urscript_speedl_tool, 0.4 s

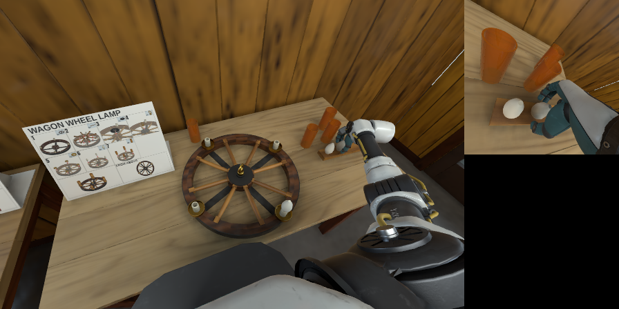R 498 653 568, 0 100 0, 13 0 99, 48, tips 15 16 124, 24 78 125, 6 78 126, -10 40 66, -21 40 59. Base. Camera 1503, 0 78 62, 100 0 0

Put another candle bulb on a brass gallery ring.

speedl(in_tool([0.001, 0.001, -0.001, 0.00, 0.00, 0.00]), a=5)
rq_move(154)
set_thumb([0.000, 0.014, 0.000])
set_index([0.000, -0.013, 0.000])
set_middle([0.000, -0.016, -0.001])
set_ring([0.000, 0.000, 0.000])
set_little([0.000, 0.000, 0.000])
set_base([0.000, 0.000, 0.000])
